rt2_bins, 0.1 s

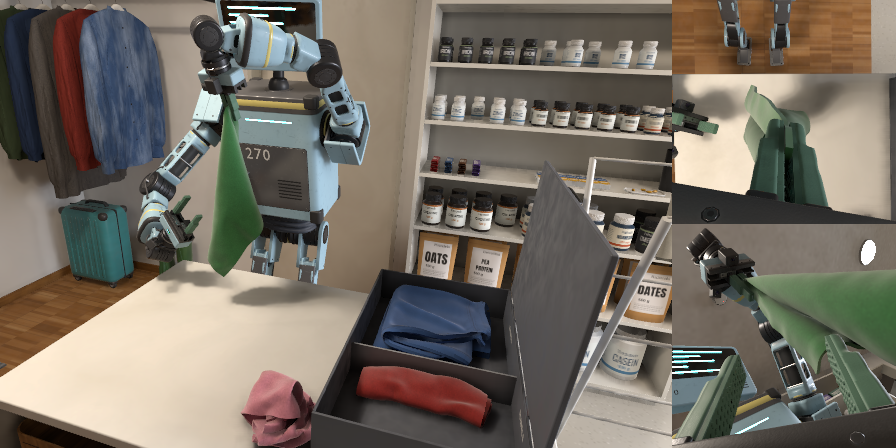R 425 -95 1049, 4 65 76, 32 71 -62, 62. L 417 54 1326, -38 8 -92, 21 98 -1, 3. Base. Camera 1455 673 1467, -89 -28 -35, -31 95 4

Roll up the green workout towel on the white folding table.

0 128 128 128 128 128 128 112 128 128 128 128 128 128 254 128 128 128
